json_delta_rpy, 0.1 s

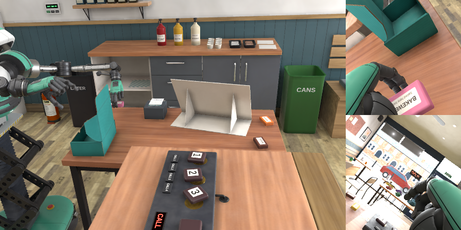R 532 -304 387, 68 13 -72, 71 12 70, 55, tips 15 -1 124, 15 94 125, 6 43 74, -10 40 66, -21 39 60. L 543 325 87, 1 0 -100, -12 99 0, 44, tips 15 -17 125, 23 -76 125, 6 -76 125, -10 -41 57, -22 -41 52. Base. Camera 1001 -1383 814, -6 90 -43, 100 5 -5

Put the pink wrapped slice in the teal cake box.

{"left": {"position": {"x": -4.8, "y": -7.2, "z": 2.2}, "rotation": {"roll": 0.1, "pitch": -0.1, "yaw": 3.2}, "grip": 0.31, "ring": {"ring_x": -0.9, "ring_y": -1.4, "ring_z": -1.1}}}
